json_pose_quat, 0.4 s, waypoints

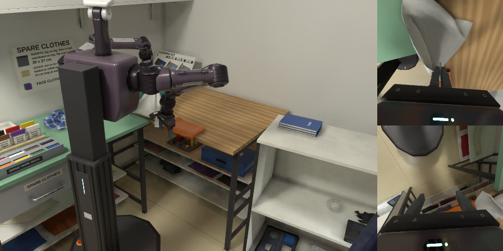R 341 -142 863, 19 19 -96, 43 87 25, 79. L 625 101 1006, -1 -26 -97, 85 -51 12, 4. Base. Camera -1026 -919 1661, 82 38 -43, 43 -90 2
{"right": {"position": [0.341, -0.142, 0.863], "rotation": [0.069, 0.229, 0.964, 0.114], "gripper": 0.079}, "left": {"position": [0.625, 0.101, 1.006], "rotation": [0.111, 0.866, 0.482, -0.070], "gripper": 0.004}, "base": [0.000, 0.000, 0.000]}

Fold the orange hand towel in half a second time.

{"right": {"position": [0.353, -0.141, 0.856], "rotation": [0.120, 0.297, 0.927, 0.194], "gripper": 0.076}, "left": {"position": [0.625, 0.101, 1.007], "rotation": [0.111, 0.866, 0.483, -0.070], "gripper": 0.002}}
